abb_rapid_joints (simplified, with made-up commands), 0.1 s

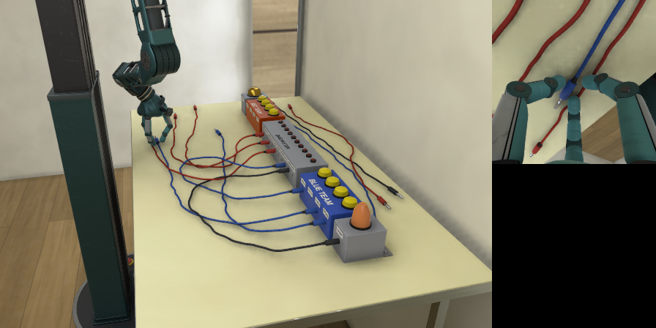R joints -117 -23 98 -37 -91 -66, 83 139 799, 0 0 -100, -99 -13 0, 26, tips 0 -22 152, 19 11 152, -18 11 153. Torso joints 823. Base. Camera 123 -1321 1417, 17 88 -45, 98 -19 -1
MoveAbsJ [-117.5,-22.5,98.0,-37.3,-91.4,-65.5], v10, fine, tool0;
g_MoveTo 26.2;
Set_thumb [0.0,-21.6,152.5];
Set_index [18.5,10.7,152.4];
Set_middle [-18.4,10.6,152.5];
Set_torso [823.2];
Set_base [0.0,0.0,0.0];

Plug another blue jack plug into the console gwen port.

MoveAbsJ [-117.5,-22.2,97.1,-37.3,-91.0,-65.2], v40, fine, tool0;
g_MoveTo 26.0;
Set_thumb [0.0,-21.8,152.6];
Set_index [17.9,10.7,152.3];
Set_middle [-18.4,10.7,152.6];
